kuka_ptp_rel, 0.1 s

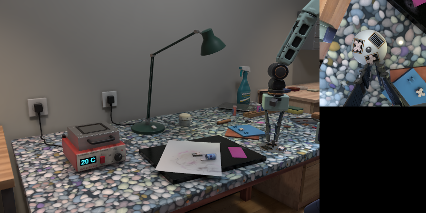R joints -4 19 31 141 -23 25 -83, 283 160 782, -1 0 -100, 69 73 -1, 18. Torso joints 262. Base. Camera -431 1159 1176, 83 -51 -22, -52 -85 0

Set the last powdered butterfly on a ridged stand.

PTP_REL {A1 1.56, A2 -1.47, A3 1.64, A4 -0.05, A5 1.84, A6 1.35, A7 -1.67}
GRIP(41.7)
